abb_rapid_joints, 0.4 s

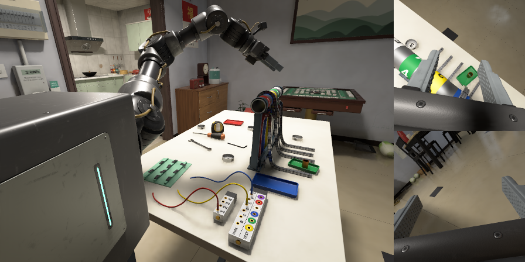R joints 12 7 42 31 -74 6 158, 520 -266 463, 85 52 -7, 46 -80 -38, 110. L joints 41 120 -20 91 -58 19 -74, 391 728 1132, 79 17 -59, 23 -97 2, 54. Torso joints 550. Base. Camera 311 -89 1166, -26 90 -35, 96 27 -2
T_ROB_R: MoveAbsJ [12.1,7.4,42.3,31.2,-74.0,6.2,158.4], vmax, fine, tool0;
T_ROB_R: g_MoveTo 110.0;
T_ROB_L: MoveAbsJ [41.5,120.2,-19.7,91.1,-58.1,19.2,-74.2], vmax, fine, tool0;
T_ROB_L: g_MoveTo 53.9;
Set_torso [549.7];
Set_base [0.0,0.0,0.0];

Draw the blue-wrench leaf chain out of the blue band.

T_ROB_R: MoveAbsJ [12.0,7.2,42.4,31.4,-73.9,6.1,158.5], vmax, fine, tool0;
T_ROB_L: MoveAbsJ [64.4,124.2,-42.3,91.8,-58.6,31.8,-93.0], vmax, fine, tool0;
T_ROB_L: g_MoveTo 53.8;
